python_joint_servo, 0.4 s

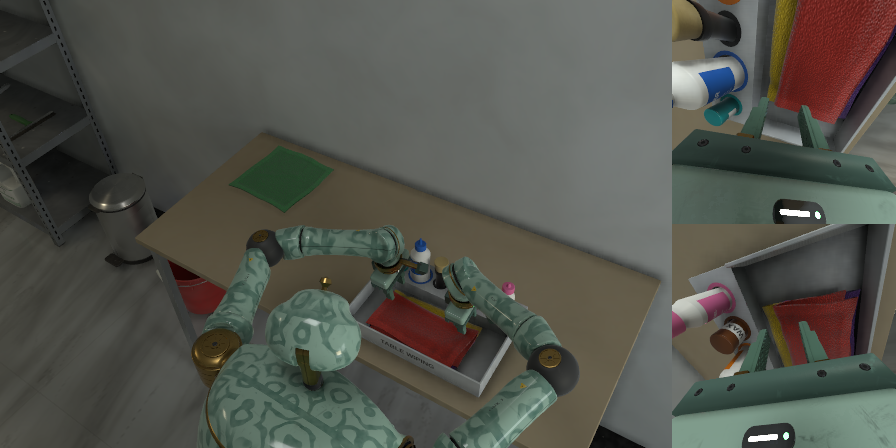R joints 121 24 -103 94 -116 93 -48, 588 -92 104, 22 0 -98, -98 0 -22, 42. L joints 106 28 -84 95 116 -112 13, 588 111 101, 22 1 -98, -98 1 -22, 42. Torso joints 190. Base. Camera -312 -472 1379, 55 46 -70, 58 -81 -8
right.servo_j([2.110, 0.427, -1.801, 1.640, -2.026, 1.617, -0.844])
right.gripper.move(0.042)
left.servo_j([1.856, 0.486, -1.466, 1.664, 2.023, -1.959, 0.224])
left.gripper.move(0.042)
torso.move(0.190)
base.move(0.000, 0.000, 0.000)

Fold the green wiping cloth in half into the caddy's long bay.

right.servo_j([2.172, 0.424, -1.774, 1.615, -1.858, 1.777, -0.967])
right.gripper.move(0.050)
left.servo_j([1.974, 0.477, -1.515, 1.633, 2.363, -2.071, 0.279])
left.gripper.move(0.050)
